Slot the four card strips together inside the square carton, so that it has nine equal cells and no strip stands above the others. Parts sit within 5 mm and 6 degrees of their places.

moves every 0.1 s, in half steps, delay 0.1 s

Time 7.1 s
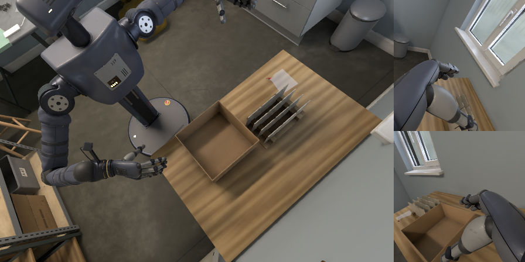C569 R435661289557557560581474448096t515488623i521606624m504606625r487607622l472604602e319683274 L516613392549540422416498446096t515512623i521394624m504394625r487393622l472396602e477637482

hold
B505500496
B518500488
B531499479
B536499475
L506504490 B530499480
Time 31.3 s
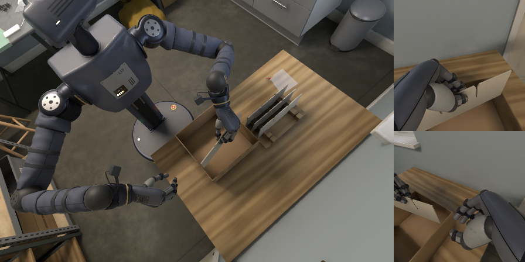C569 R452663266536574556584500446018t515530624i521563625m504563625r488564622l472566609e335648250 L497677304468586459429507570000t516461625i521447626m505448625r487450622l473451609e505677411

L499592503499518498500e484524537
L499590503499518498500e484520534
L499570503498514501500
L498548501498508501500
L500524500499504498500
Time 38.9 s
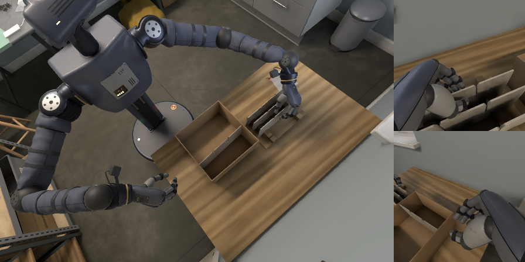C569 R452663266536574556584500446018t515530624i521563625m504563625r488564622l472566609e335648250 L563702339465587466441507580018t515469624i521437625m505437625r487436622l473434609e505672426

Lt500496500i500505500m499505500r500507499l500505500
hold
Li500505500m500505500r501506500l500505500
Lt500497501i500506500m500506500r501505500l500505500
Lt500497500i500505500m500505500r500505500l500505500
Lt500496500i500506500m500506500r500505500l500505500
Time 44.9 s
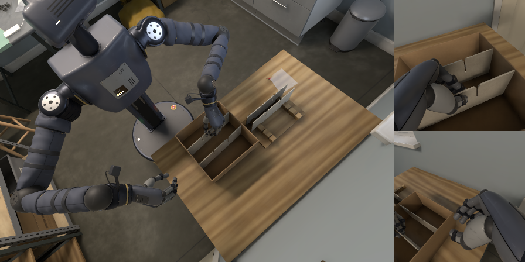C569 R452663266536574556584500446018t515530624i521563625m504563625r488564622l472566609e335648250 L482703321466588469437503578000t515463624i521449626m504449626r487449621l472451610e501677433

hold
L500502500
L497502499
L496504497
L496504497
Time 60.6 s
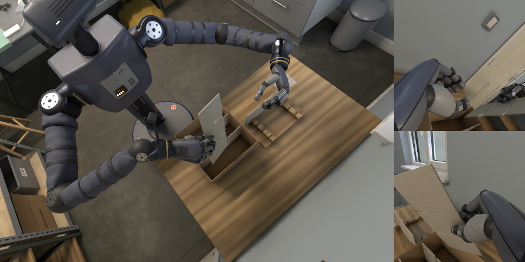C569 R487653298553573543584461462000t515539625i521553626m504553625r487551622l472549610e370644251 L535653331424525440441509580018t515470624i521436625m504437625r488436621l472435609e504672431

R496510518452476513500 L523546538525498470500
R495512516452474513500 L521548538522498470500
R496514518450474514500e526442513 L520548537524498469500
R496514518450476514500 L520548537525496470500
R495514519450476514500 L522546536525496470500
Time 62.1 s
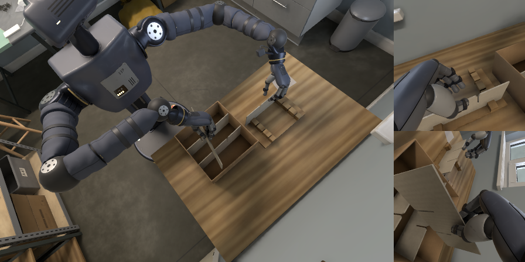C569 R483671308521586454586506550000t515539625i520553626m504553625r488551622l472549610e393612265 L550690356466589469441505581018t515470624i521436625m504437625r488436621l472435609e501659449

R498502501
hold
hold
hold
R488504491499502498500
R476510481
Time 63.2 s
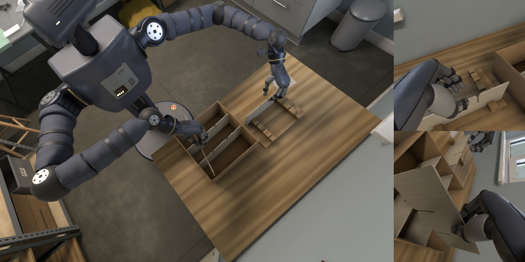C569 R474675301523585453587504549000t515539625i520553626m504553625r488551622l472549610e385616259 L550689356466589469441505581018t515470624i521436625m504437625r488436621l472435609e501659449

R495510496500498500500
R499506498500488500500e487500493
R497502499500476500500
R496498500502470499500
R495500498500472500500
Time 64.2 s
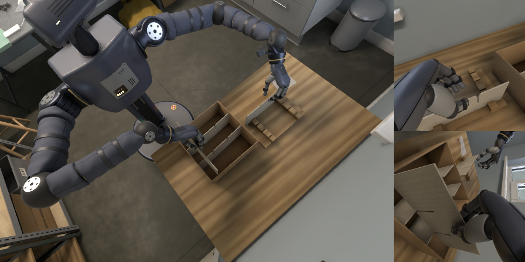C569 R472679300534585460572504569000t515539625i520553626m504553625r487552622l472549610e377618255 L550690356466589469441505581018t515470624i521436625m504437625r488436621l472435609e501659449

R498512501e503502501
R500508500
hold
hold
hold
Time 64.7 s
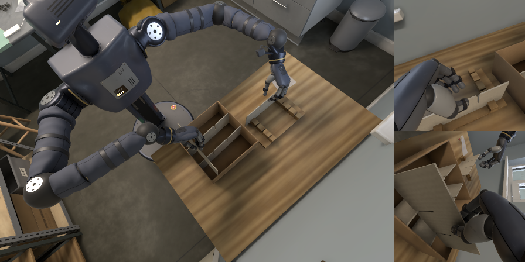C569 R472681300534585460572504569000t515539625i520553626m504553625r487552622l472549610e378619255 L550690356466589469441505581018t515470624i521436625m504437625r488436621l472435609e501659449

hold
R507506505503500496500
R515514510503498494500
R519518514
R523518517
R524520519
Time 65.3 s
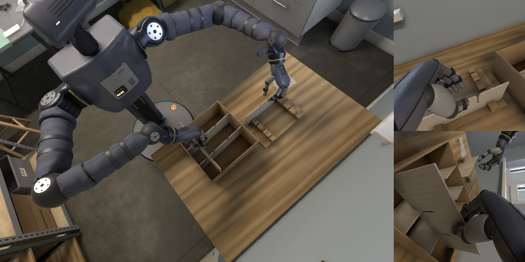C569 R476684302536585461572501570000t515539625i520553626m504553625r487552622l472549610e380622255 L550689356466589469441505581018t515470624i521436625m504437625r488436621l472435609e501659449

R522522520 L500500500
R518520515
R513518511
R506520506
R501520502
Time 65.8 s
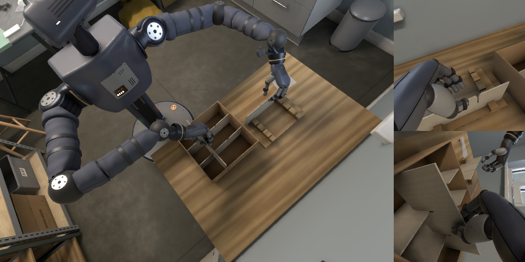C569 R481690307536585461572501570000t515539624i520553626m504553625r487552622l472549610e387627258 L550690356466589469441505581018t515470624i521436625m504437625r488436621l472435609e501659449

R500522500
R503520501
hold
Ri500494498r501498499
R498500501
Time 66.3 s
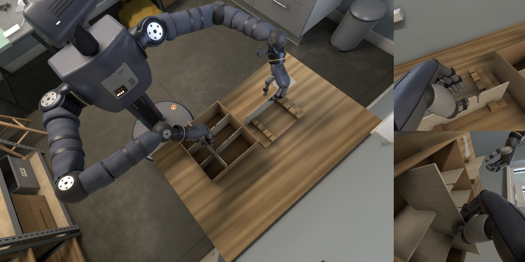C569 R481694307536585461572501569000t515539624i520553626m504553625r487552622l472549610e389631258 L550690356466589469441505581018t515470624i521436625m504437625r488436621l472435609e501659449

hold
hold
hold
R500516500 L499514498
R500534500e509514504 L499530498499500498500
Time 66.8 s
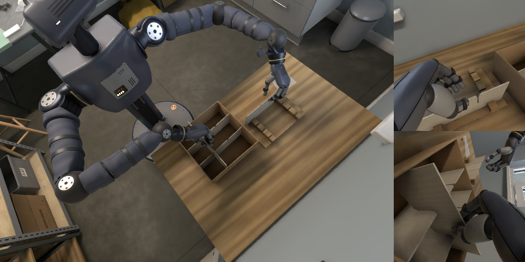C569 R481695307537585461572501570000t515539624i521553626m504553625r488551622l472549610e389631258 L550690356466589469441505581018t515470624i521436625m504437625r488436621l472435609e501659449

R502544499499498503500e508520502 L499544498
R502544499e508526502 L499546498
R500538500501500502500e505524502 L499542498
R498524501e503518501 L499534498
R500510500e500510500 L500520500
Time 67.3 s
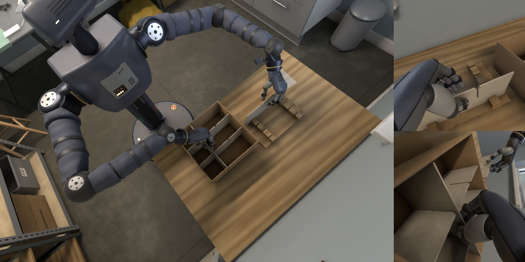C569 R481706307535585462571502570000t515539624i521553626m504553625r488551622l472549610e391636258 L550701355466589469441506581018t515470624i521436625m504437625r488436621l472435609e500662449

Re500502500
R499502498
hold
hold
Ri500493498r500499500
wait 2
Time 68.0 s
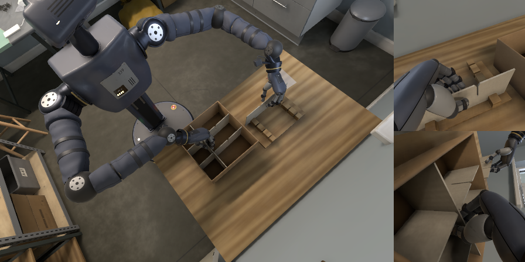C569 R481706307536585462571502570000t515539624i521553626m504552625r487551622l472549610e390637258 L550702355467589469441506581018t515470624i521436625m504437625r488436621l472435609e500664449

Rt501505499i499497499m500499500r500500499 Lt500496500i500505500m500504500r500504500l500504500
Rt500501500i499500500m500500501r500500499
Rt500499500i500502500m500502500r500502500l500502500 Lt500496500i500505500m500504500r500504500l500504500
Rt500497500i500505501m500503500r500503500l500503500 Lt500496500i500505500m500504500r500504500l500504500
Rt500496500i500504500m500504500r500504500l499504500 Li500505500m500504500r500504500l500504500
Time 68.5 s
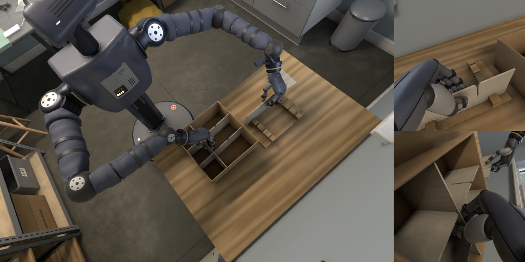C569 R481706307535585462571502570002t515538625i521555627m504554625r487552622l473550610e391637258 L550702355467589469441506581009t515465624i521442625m504441625r488441621l472439609e500664449

Rt500492500i500509499m500508500r501507500l499513501 Lt500497500i500505500m500504500r500504500l500504500
Rt500494500m500508500r500508500l500511500 Lt500496500i500506500m500504500r500504500l500504500
Ri500505499r500508500l500508500 Lm500504500r500504500l500504500
Rl501505499 Lt500499500i500502499m500499500r500506500l500506500
Rl501504499 Lt501495498i499504498m500500499r500505500
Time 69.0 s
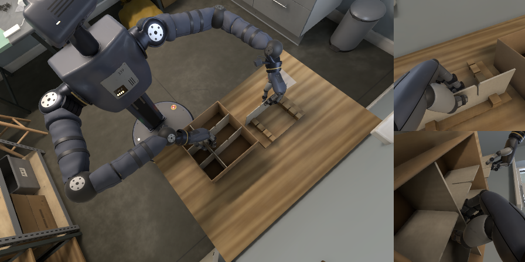C569 R481706307535585462571502570018t515530625i521564626m504563625r488562621l472562610e390637258 L550702355467589469441506581001t515462625i521447626m504447625r487446621l472445609e500664449

Lt501493497i499504498
Lt501489497i500503499m500503500r500501500l500503500
hold
Lt501491498
Lr500502499
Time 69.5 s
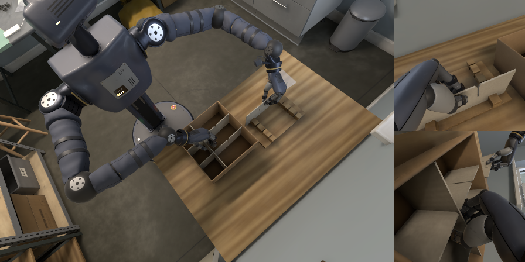C569 R481706307535585462571502570019t515530625i521564625m504563625r488564622l473566609e390637258 L550702355467589469441506581000t515463625i521449626m504448625r487450622l472451609e500664449

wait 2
R500482500 L497486499
R500464500 L497466499
R498444501 L500442500
R497430499503502501500 L498424501
R501418493518510499500 L496408497499500503500
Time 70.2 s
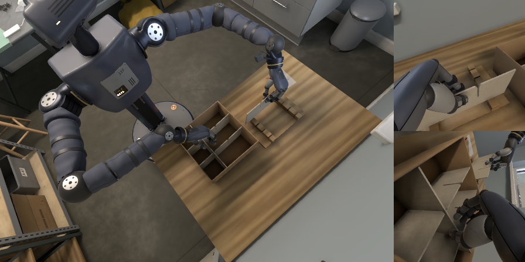C569 R481697307535585462571502570019t515530625i521564625m504563625r488564622l473566609e390632258 L550694355467589469441506581000t515463625i521449626m504448625r487450622l472451609e500662449

R504418486535520497500 L492402490495500507500
R504434479545526495500 L482414476488502516500
R504452477550528495500e457512480 L472434463481502524500e510500481
R503462476552528494500e461520483 L467452457477502529500t500490497
R504464477552528494500 L467462457477502529500
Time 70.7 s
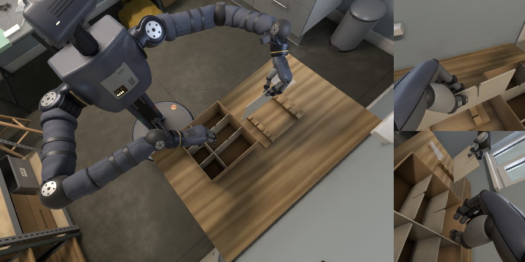C569 R482680303533594488584477550019t515530625i521564625m504563625r488564622l473566609e381628255 L545671349455580460441506580000t515463625i521449626m504449625r487450622l472451609e503658446

R504464477552530494500 L467464457477502529500
R504466477552530494500 L466464455475502530500
R502466478552530494500 L464468456475502530500
R502466478552530494500 L464468456475502530500
R502466478552528494500 L464468456477502529500
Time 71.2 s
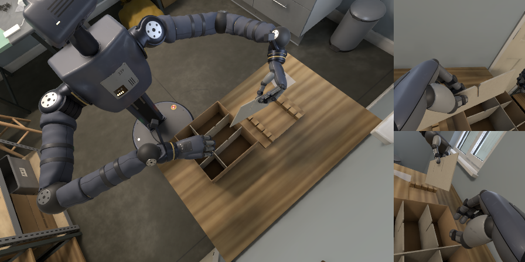C569 R483670299540589523590458508019t515530625i521564625m504563625r488564622l473566609e370637251 L535661336435554446441508580000t515463625i521449626m504449625r487450622l472451609e504664440

R502468478552528494500 L463468454477504529500
R500468479552530494500 L465466453474502528500
R501468481552530494500 L465468453475502530500
R501468481552530494500 L464468456477502529500
R501468481553530493500 L462468457477502529500
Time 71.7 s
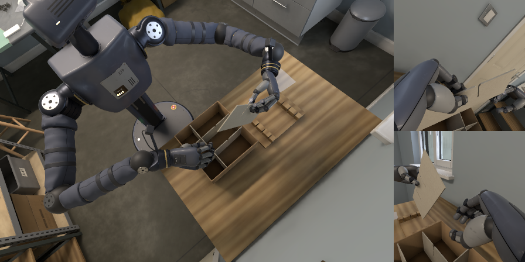C569 R484660294555568549584460462019t515530625i521564625m504563625r488564622l473566609e364649250 L524651324423522440440509580000t515463625i521449626m504449625r487450622l472451609e503673433

R502470483553530493500 L463468454477502529500
R502470483552528494500e501552513 L462468452477502529500e490534462
R501470486550528495500e505546513 L464468456476502527500e488534461
R500472488545526495500 L466472459480502525500
R501480490537520496500 L474480469484502520500
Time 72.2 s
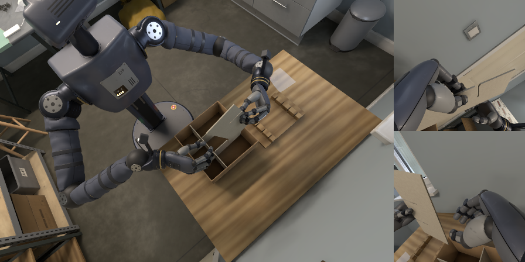C569 R485650290572538558567483427019t515530625i521564625m504564625r488564622l473566609e363664253 L514641311421488440439511579000t515463625i521449626m504449625r487450622l472451609e501682423

R502486495523512496500 L484488479489502513500
R501492497511506499500 L492494490495500507500
hold
hold
R499500503500500500500
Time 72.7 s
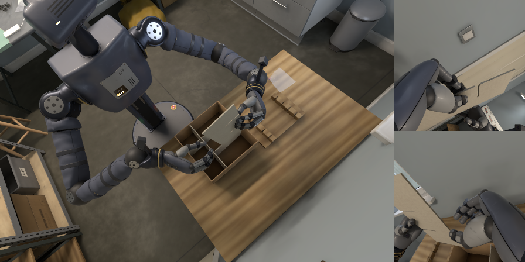C569 R485647288578528556560494420019t515530625i521564625m504564625r488564622l473566609e364670255 L511638308422477442439511578000t515463625i521449626m504449625r487450622l472451609e498687417

hold
R500500500
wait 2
R513496507499498498500
R527494515495496496500
R537490525
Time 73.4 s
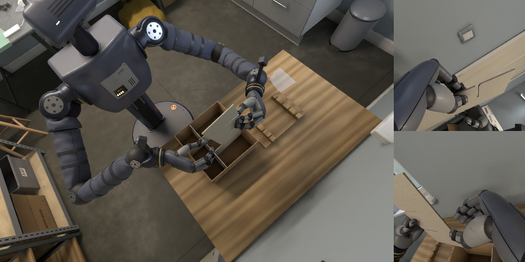C569 R487647289577527557561493421019t515530625i521564625m504563625r488564622l473566609e366670256 L511638308422477442439511578000t515463625i521449626m504448625r487450622l472451609e498687417

R539488529499498498500
R535488526
R528490521 L498498501
R516494512
R505498504
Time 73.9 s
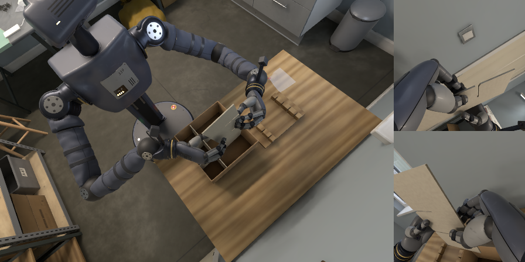C569 R496644296577527558562491422019t515530625i521564625m504564625r488564622l473566609e377670259 L511638308422477442439511578000t515463625i521449626m504448625r487450622l472451609e498687418

hold
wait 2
Rt500506500i500496500m500495500r500496500l500497500
Rt500507500i500495500r500495500l500496500
Rt500507500i500495500m500494500r500495500l500496500
Rt500506500i500495500m500494500r500495500l500496500
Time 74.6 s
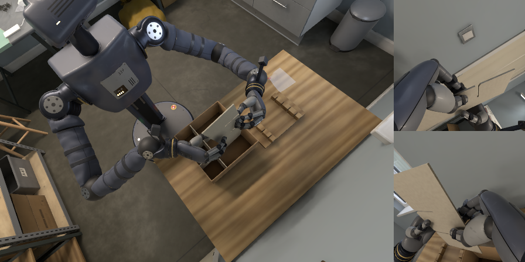C569 R496644296577527558562491422011t515534625i521561626m504560626r488561622l473563609e378670259 L511638308422477442439511578000t515463625i521449626m504448625r487450622l472451609e498687418

Rt500506500i500495500m500494500r500495500l500496500
Rt500506500i500494500m500494500r500495500l500496500
Rt500502499i500494499m500499499r500495500l500496500
Rt500506498i500498499m500498499r500494500l500493500
Rt501511496i500498498m500498498
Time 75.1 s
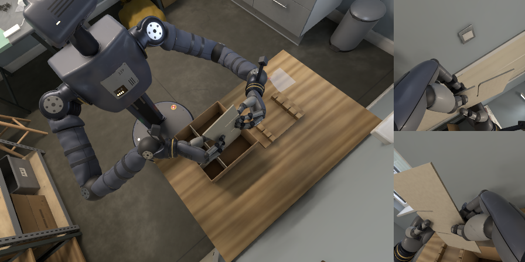C569 R496644296577527558562491422000t515539626i521554626m504554626r487553622l473557609e378670259 L511638308422477442439511578000t515463625i521449626m504448625r487451622l472451609e498687418

Rr500499499
Ri499497499r500498499l500498500
Ri499496499 Lt500493498i499503499m500499500
Rr501498499 L500500500t500498499i500501500m500499500r501500500
Rr501497499 Lt500501500i500499500r500499500l500499500
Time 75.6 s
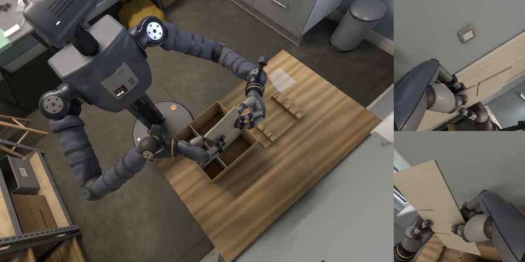C569 R496644296577527558562491422000t515540625i521555625m503554625r487552622l472551609e378670259 L511638308422477442439510578000t515463625i521448626m504448625r487451621l472451609e498687418

Lt500502500i500498500m500498500r500497500l500497500
Lt500503500i500497500m500497500r499496500l500496500
Lt500504500i500496500m500495500r500495500l499495500
Lt500507499i500487500m500491500r500491500l499486501
Lt500504500i500490500l500489500
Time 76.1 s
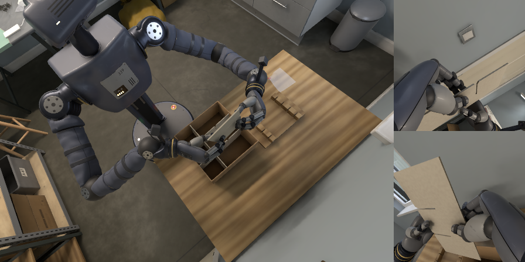C569 R496644296577527558562491422000t515540625i521555626m503553625r487550622l472551609e378670259 L511638308422477442439510578007t515466625i521444626m504445625r487447621l472447609e498687418

Lt500502500i500495499r500492500l500492500
Ll501496500
R497500499 L501500502
R490502494e487494493 L511496508i500501500
R482506487498498501500 L524492519
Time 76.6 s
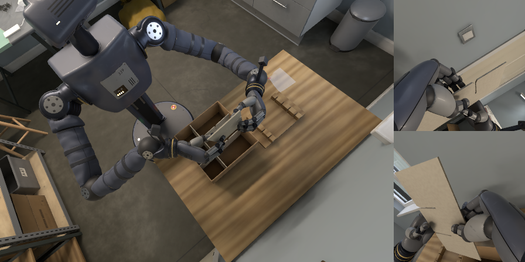C569 R496644296577527558562491422000t515541625i521556626m503553625r488550622l472551609e378670259 L512638308422477442439511578019t515470625i521436625m504437625r487437621l472434610e498687418

R476510486488494502500 L542486534501500497500
R476514490476488506500t500509497i500494498m501498500 L556484547503500496500
R490514506462480510500 L556490560508504489500
R503512521453476510500 L548500567513506479500
R509512529449474512500 L536510565518506474500e520454539
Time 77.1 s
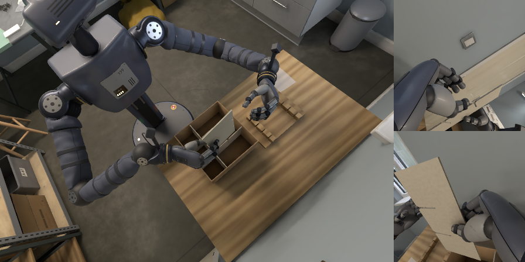C569 R491648294570540558569481430000t515540625i521556626m504553626r488550622l472551609e371663255 L523635318420482442440511579018t515470625i521437626m504437625r487437621l473434610e501682421

R511512528448474513500 L520516557518506471500
R509512529446472514500 L514516554520506470500
R509512529448472513500e528424501 L513518552520508471500
R509512529448474513500 L513518552520508470500
R510512531448474513500 L512518551520506470500
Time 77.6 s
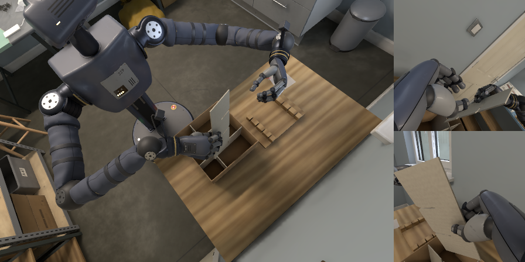C569 R493652302550574545586464464000t515540625i521555626m504553626r488550622l472551609e377644253 L529640334416514447448511585018t515470625i521437626m504437625r487437621l473434610e505671431

R510514531448474513500 L513518552520506470500
R509514532448474513500 L510520551520508470500
R509514534448474513500 L510518551520508470500
R509516534448472513500 L510518551521508472500
R508518535448472513500 L512518551519506473500
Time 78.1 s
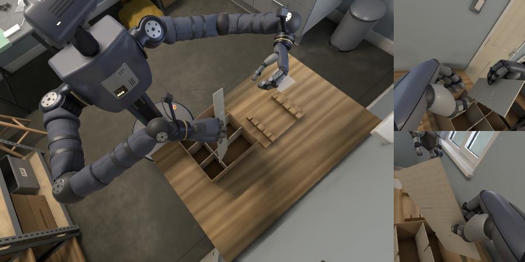C569 R495657309532594513594467505000t515540625i521555626m504553626r488550622l472551609e389629258 L533647349422545458456508589018t515470625i521437626m504437625r487437621l473434610e506663437

R507516533448474513500e545450539 L511518549518506471500
R508516535449474512500e548454545 L508518548518508471500
R509520532449474512500e547460547 L506516544518506474500
R506532531451474511500 L506512531513504482500
R506542527456478511500 L504508520509504488500
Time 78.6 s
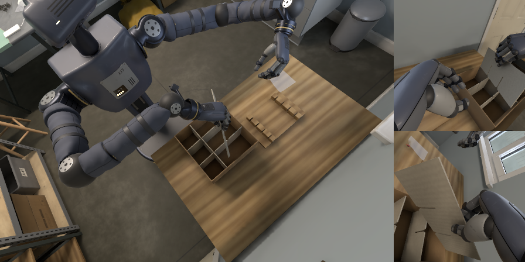C569 R497662316522594473591490540000t515540625i521555626m504553626r488550622l472551609e402617269 L536653362434570472462502593018t515470625i521437626m504437625r487437621l473434610e505656443

R503544519472486507500 L503504510
R502538508488492502500
R498524501
hold
hold
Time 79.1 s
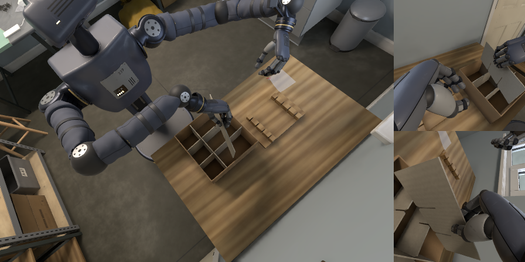C569 R498672320521587455586506551000t515540625i521555626m504553626r488550622l472551609e408617276 L537654365438574476464500593018t515470625i521437626m504437625r487437621l473434610e505655444

hold
hold
hold
R500508500499494498500
R498516501499490498500
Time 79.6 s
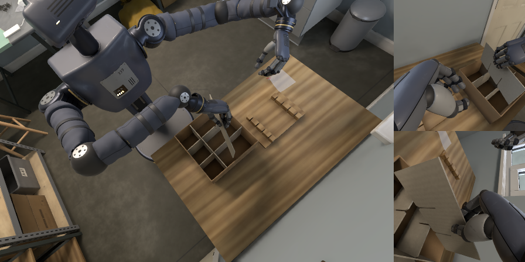C569 R498672320522587455585505552000t515540625i521555626m504553626r488550622l472551609e408617276 L537654365438574476464500593018t515470625i521437626m504437625r487437621l473434610e505655444

R496522500499488498500
R497520499500488496500
R499516498501492497500
R499512498500494500500
R497506499500486500500
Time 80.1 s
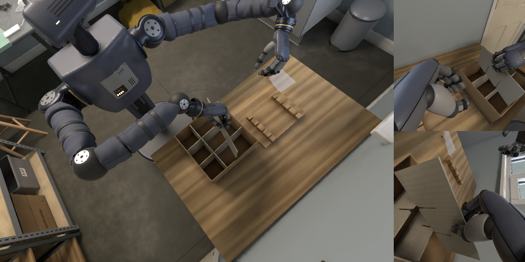C569 R498677320528586457580504560000t515540625i521555626m504553626r488550622l472551609e407621273 L537654365438574476464500593018t515470625i521437626m504437625r487437621l473434610e505655444

R497502499500476500500e486500487
R497500499500472500500
R497500499500472500500
R497506499502480499500
R499512498500492500500
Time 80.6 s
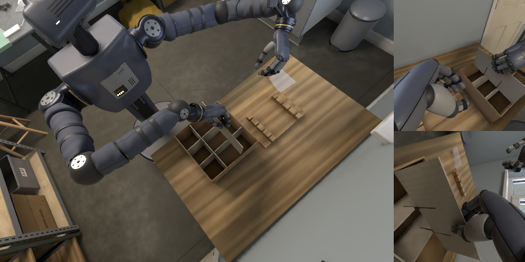C569 R498678320537586464565504576000t515540625i521555626m504553626r488550622l472551609e404622270 L537654365438574476464500593018t515470625i521437626m504437625r487437621l473434610e505655444

R500526500
R500536500500498500500
R500544500
R499544498
R500540500e505518502
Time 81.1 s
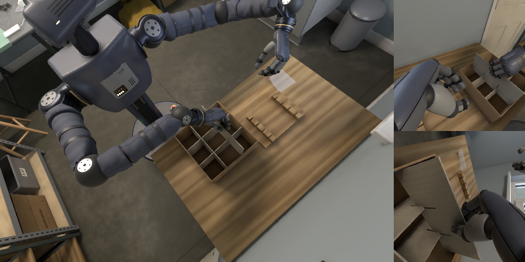C569 R498687320538586465563504577000t515540625i521555626m504553626r488550622l472551609e404627269 L537654365438574476464500593018t515470625i521437626m504437625r487437621l473434610e505655444

R500532500
R498526501
R498520501
R500510500
Rt499508498m500499500
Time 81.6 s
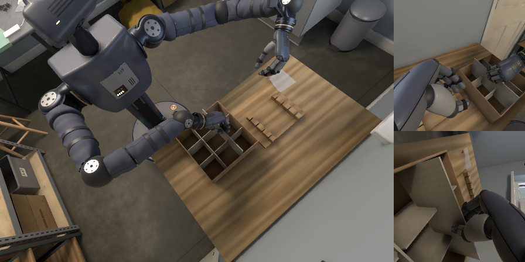C569 R498694320538586465563504577000t515540625i521555626m504553626r488550622l472551609e405632269 L537654365438574476464500593018t515470625i521437626m504437625r487437621l473434610e505655444

hold
hold
hold
R499516498
R500534500500502500500
R500544500
